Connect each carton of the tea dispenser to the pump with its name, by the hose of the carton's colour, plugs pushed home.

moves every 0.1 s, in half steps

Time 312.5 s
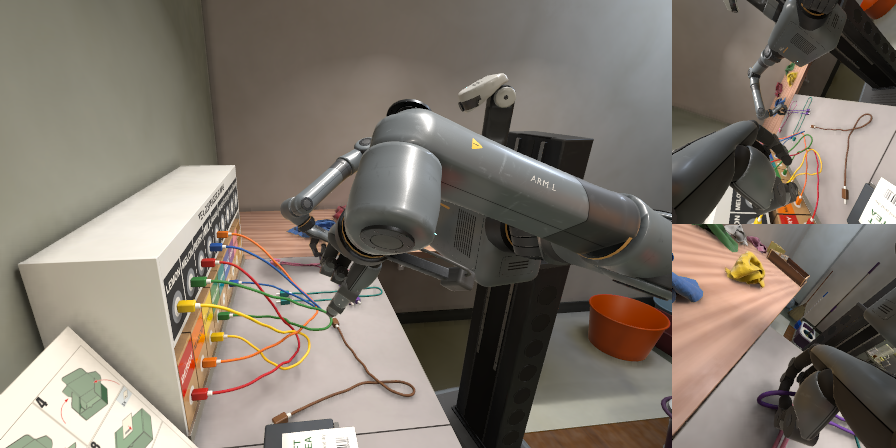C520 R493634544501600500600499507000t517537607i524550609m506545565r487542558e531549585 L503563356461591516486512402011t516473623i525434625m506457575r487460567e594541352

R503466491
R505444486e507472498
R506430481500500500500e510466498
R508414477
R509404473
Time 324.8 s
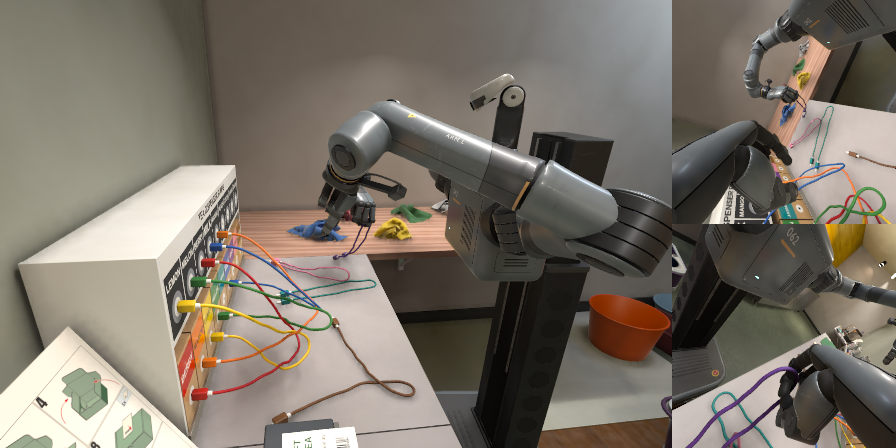C520 R523595510488599488550495414000t516539607i524548608m506545565r487542558e576536601 L499558417461591517484511402011t516473623i525434625m506457575r487460567e589536358

R512568470504494496500
R513568468504496496500
R513568468504496498500e430512470
R512568470504494498500e428512466
R512568470504494496500e424512459
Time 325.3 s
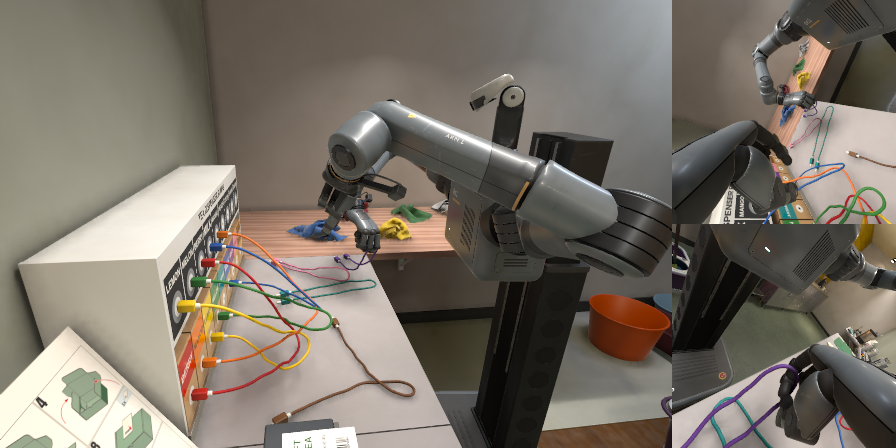C520 R527613501492599492555497416000t516539607i524548608m506545565r487542558e563541597 L499558417461591517484511402011t516473623i525434625m506457575r487460567e589536358

R512568470504496496500
R512566470504496498500
R512566470504496498500
R512568470504496496500
R512566473504496496500
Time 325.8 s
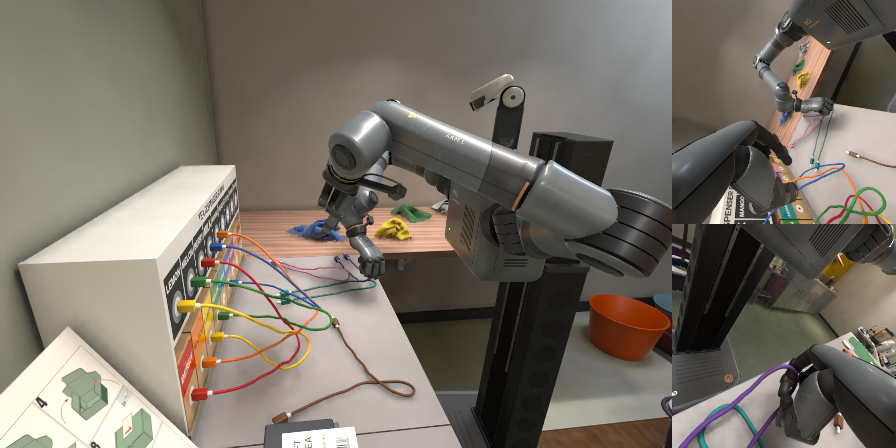C520 R530629493496600495557499418000t516539607i524548608m506545565r487542558e549548590 L499558417461591517484511402011t516473623i525434625m506457575r487460567e589536358

R510558474503496497500e440522444
R508546480501496499500e449514447
R504526490
R501510499
R500502503500500500500
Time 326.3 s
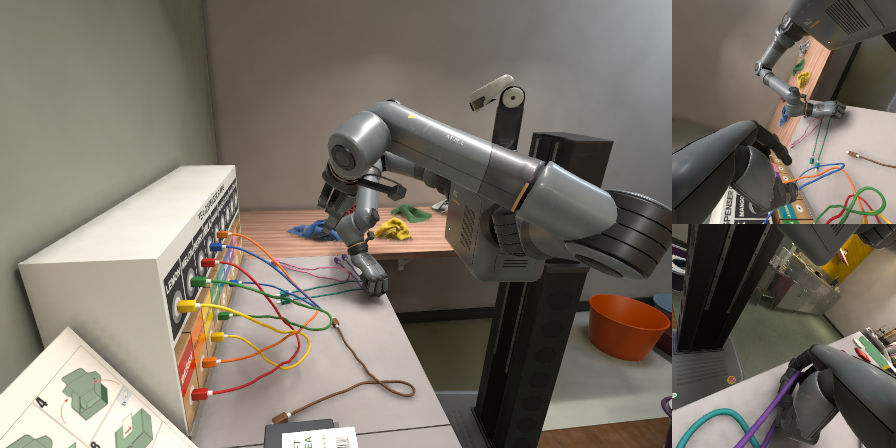C520 R532641487498600497560499420000t516539607i524548608m506545565r487542558e543552584 L499558417461591517484511402011t516473623i525434625m506457575r487460567e589537359

hold
hold
hold
hold
hold
